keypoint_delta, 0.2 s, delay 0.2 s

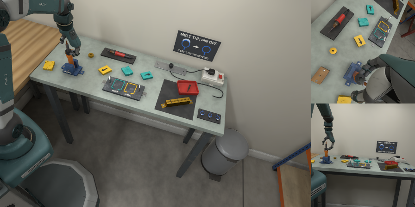R -330 706 837, -54 80 27, 71 60 -35, 48, tips 15 16 124, 24 77 125, 7 81 126. Base. Camera 860, 11 79 60, 99 -14 0

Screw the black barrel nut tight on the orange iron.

R471501474570495587538506530t500492500i499510500m498493498 B500500501
